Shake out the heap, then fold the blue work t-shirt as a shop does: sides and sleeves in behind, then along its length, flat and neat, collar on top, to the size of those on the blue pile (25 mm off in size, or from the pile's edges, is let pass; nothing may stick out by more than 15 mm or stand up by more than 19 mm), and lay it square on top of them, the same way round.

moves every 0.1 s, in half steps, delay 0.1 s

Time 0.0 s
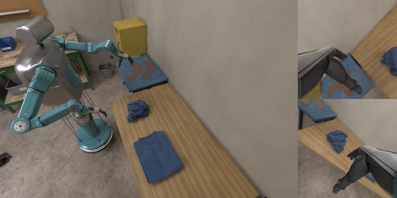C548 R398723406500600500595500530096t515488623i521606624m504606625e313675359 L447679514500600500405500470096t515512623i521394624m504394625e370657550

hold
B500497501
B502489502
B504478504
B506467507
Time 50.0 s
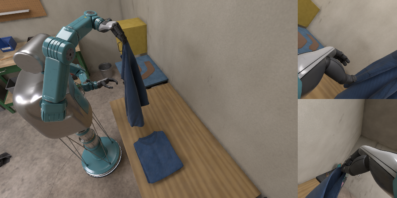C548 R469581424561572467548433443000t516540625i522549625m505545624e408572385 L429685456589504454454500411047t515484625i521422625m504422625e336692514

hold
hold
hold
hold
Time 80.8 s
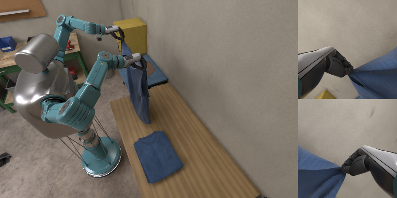C548 R491612412553582523575442533000t515540625i522548625m505546624e437596321 L451612503552582523425557467000t512460624i521454624m505451626e347594525

R492464493 L489464499506500488500
hold
hold
hold
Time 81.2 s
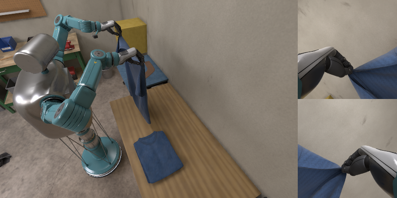C548 R490605411559577526570436531000t515540625i522548625m505546624e435595318 L449605503559576526430565469000t512460624i521454624m505451626e343594525

hold
hold
hold
hold
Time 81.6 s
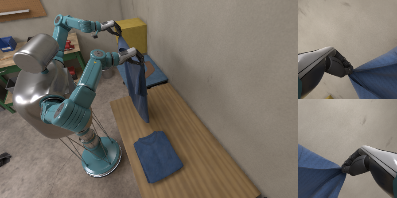C548 R490605411559577526570436531000t515540625i522548625m505546624e435595318 L449605503559576526430565469000t512460624i521454624m505451626e343594525

hold
hold
hold
hold
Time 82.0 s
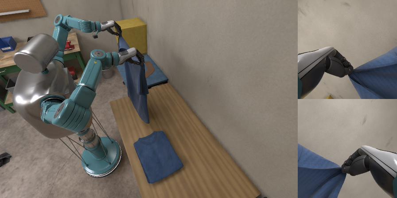C548 R490605411559577526570436531000t515540625i522548625m505546624e435595318 L449605503559576526430565469000t512460624i521454624m505451626e344594525

hold
hold
hold
hold
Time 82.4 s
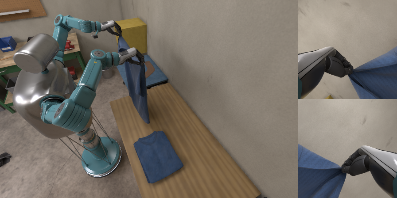C548 R490605411559577526570436531000t515540625i522548625m505546624e435595318 L449605503559576526430565469000t512460624i521454624m505451626e344594525

hold
hold
hold
hold
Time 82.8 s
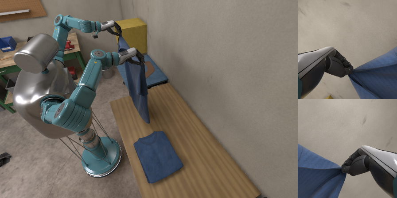C548 R490605411559577526570436531000t515540625i522548625m505546624e435595318 L449605503559576526430565469000t512460624i521454624m505451626e344594525

hold
hold
R481500492498500501500 L481500492500500503500
R463502485e485494484 L462502484498500504500e477494500
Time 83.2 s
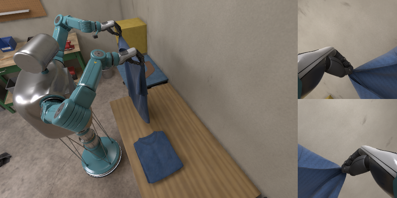C548 R489605411559577526570436531000t515540625i522548625m505546624e435595318 L449605503559577526430564469000t512460624i521454624m505451626e344594525

R454502480498500504500e481494479 L454502480498500504500e472494499
R453504478498500504500e483498481 L454502480498500504500
R454504480496500505500 L455504481499498506500
R458504482496500505500 L457504480498498507500
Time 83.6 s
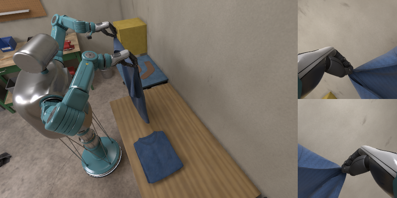C548 R480606407557578525572438532000t515540625i522548625m505546624e432595314 L439606498557578525428562468000t512460624i521454624m505451626e338593525

R457504480498500504500 L457504480
R454504480498500504500e496512485 L454502480498500504500e486512508
R454504480496500505500e497512487 L454502480498500507500e489512509
R459504483496500505500e497508490 L459504483e489508506
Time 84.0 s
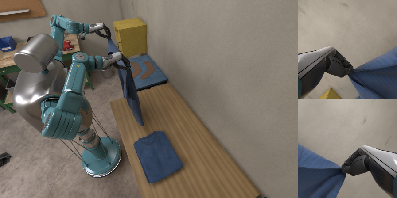C548 R470607402554581524574441533000t515540625i522548625m505546624e430596310 L430607494554581524426559467000t512460624i521454624m505451626e334594526

R476502488e498504494 L474502490e492504503
hold
hold
R501500502
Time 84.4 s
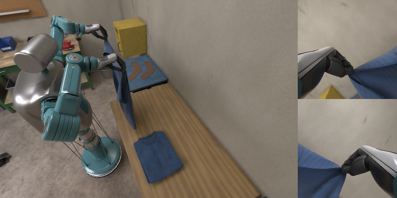C548 R466607400553582523575442533000t515540625i522548625m505546624e429597309 L425607492553582524425558467000t512460624i521454624m505451626e333595527

hold
L500500500
hold
hold
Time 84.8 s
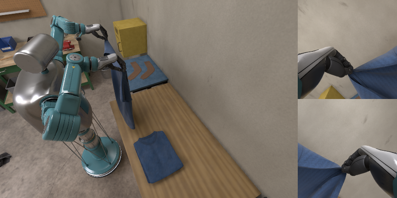C548 R466607400553582523575442533000t515540625i522548625m505546624e429597309 L425607492552582524425557467000t512460624i521454624m505451626e333595527

R498498501
hold
hold
hold
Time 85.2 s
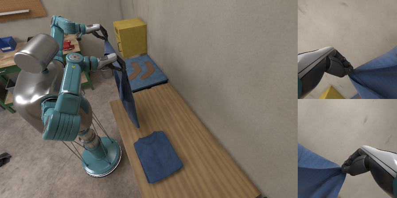C548 R466607401553582523575442533000t515540625i522548625m505546624e429597309 L425607492552582524425557467000t512460624i521454624m505451626e333595527

hold
hold
B499500500
B492500500
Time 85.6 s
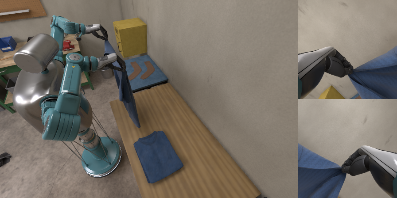C548 R466607401553582523575442533000t515540625i522548625m505546624e429597309 L425607492552582524425557467000t512460624i521454624m505451626e333595527

R499500498 B479500500
L493498498500500500500 B465500500
B453500500
B445500500
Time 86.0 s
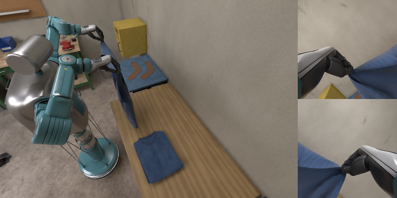C548 R453607395553582523575442533000t515540625i522548625m505546624e416597303 L413608487552582523425557467000t512460624i521454624m505451626e320595521

L496498498 B442500500
B443500500
B448500500
B457500500
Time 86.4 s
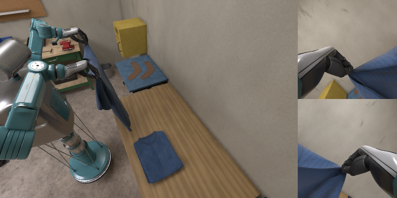C548 R432607385553582523575442533000t515540625i522548625m505546624e399597295 L392607477552582523425557467000t512460624i521454624m505451626e302595513

B469500500
B483500500
hold
hold
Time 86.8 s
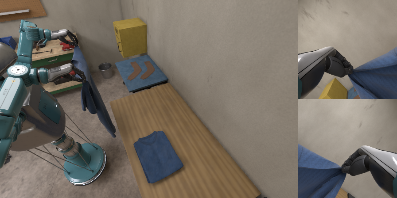C548 R421607380553581523574442533000t515540625i522548625m505546624e385597289 L380607472552582524425558467000t512460624i521454624m505451626e289595507

hold
hold
hold
hold
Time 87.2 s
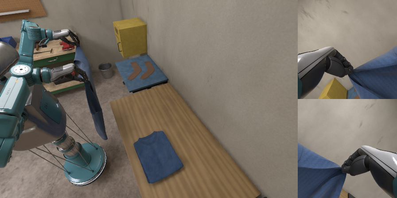C548 R422607381553582523575442533000t515540625i522548625m505546624e386597289 L381607473552582523425557467000t512460624i521454624m505451626e289595507

hold
hold
hold
hold
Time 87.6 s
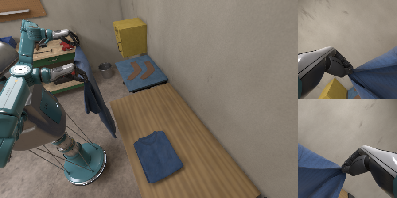C548 R422607381553582523575442533000t515540625i522548625m505546624e385597289 L381607473552582523425557467000t512460624i521454624m505451626e289595507

hold
hold
hold
hold
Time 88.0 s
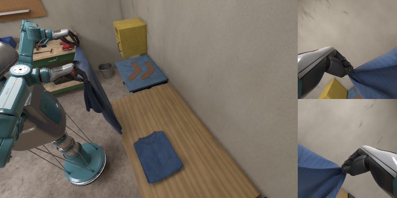C548 R422607381553582523575442533000t515540625i522548625m505546624e385597289 L381607473552582523425557467000t512460624i521454624m505451626e289595507

hold
hold
hold
hold
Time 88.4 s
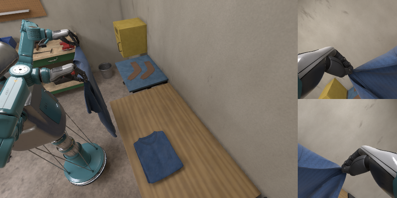C548 R422607381553582523575442533000t515540625i522548625m505546624e385597289 L381607473552582523425557467000t512460624i521454624m505451626e289595507

hold
hold
hold
hold
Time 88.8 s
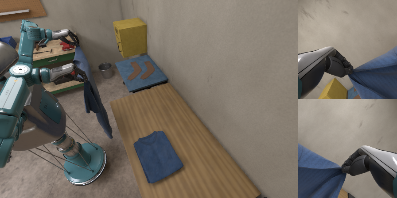C548 R422607381553582523575442533000t515540625i522548625m505546624e385597289 L381607473552582523425557467000t512460624i521454624m505451626e289595507

hold
hold
hold
hold
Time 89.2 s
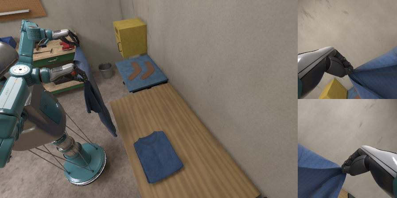C548 R422607381553582523575442533000t515540625i522548625m505546624e385597289 L381607473552582523425557467000t512460624i521454624m505451626e289595507

hold
hold
hold
hold
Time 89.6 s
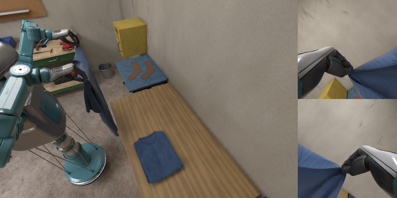C548 R422607381553582523575442533000t515540625i522548625m505546624e385597289 L381607473552582523425557467000t512460624i521454624m505451626e289595507

hold
hold
hold
hold
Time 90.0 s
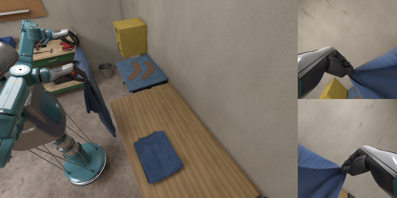C548 R422607381553582523575442533000t515540625i522548625m505546624e385597289 L381607473552582523425557467000t512460624i521454624m505451626e289595507

hold
hold
hold
hold
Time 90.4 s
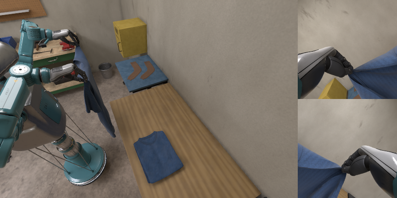C548 R422607381553582523575442533000t515540625i522548625m505546624e385597289 L381607473552582523425557467000t512460624i521454624m505451626e289595507

hold
hold
hold
hold
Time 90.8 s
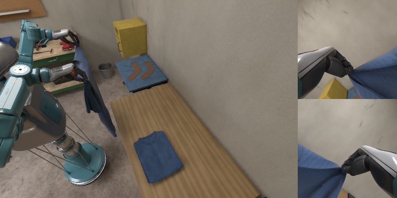C548 R422607381553582523575442533000t515540625i522548625m505546624e385597289 L381607473552582523425557467000t512460624i521454624m505451626e289595507

hold
hold
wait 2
R500502500 L500502500
R500508500e511518504 L500508500e510518507
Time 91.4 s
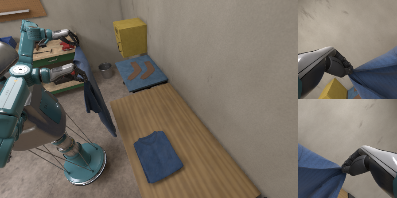C548 R422607381553582523575442533000t515540625i522548625m505546624e385597289 L381607473552582523425557467000t512460624i521454624m505451626e289595507

R500518500e520536507 L500518500e519536511
R503526500e522546509 L501528502e521546511
R503532500e522550509 L503534500e521550511
R500540500e522556509 L501540502e521556511
